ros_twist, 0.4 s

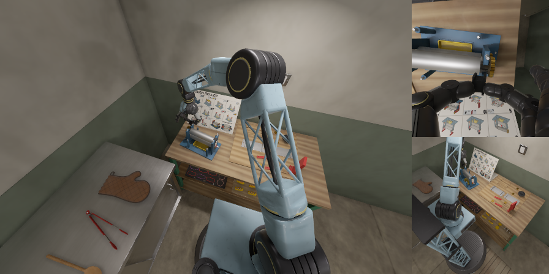R 635 536 1081, -1 0 -100, 16 99 0, 14, tips 0 -22 158, 30 94 176, 0 15 160, -30 95 176. Base. Head 17 52. Camera 12 250 1774, 60 17 -79, 29 -96 1

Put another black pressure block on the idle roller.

twist: {linear: {x: -0.009, y: 0.020, z: -0.067}, angular: {x: 0.01, y: -0.01, z: -0.11}}
gripper: {position: 0.001}
thumb: {thumb_x: 0.000, thumb_y: 0.000, thumb_z: 0.000}
index: {index_x: 0.000, index_y: 0.000, index_z: 0.000}
middle: {middle_x: 0.000, middle_y: 0.000, middle_z: 0.000}
ring: {ring_x: 0.000, ring_y: 0.000, ring_z: 0.000}
cmd_vel: {linear: {x: 0.000, y: 0.000}, angular: {z: 0.000}}
head: {pan: 0.00, tilt: 0.00}
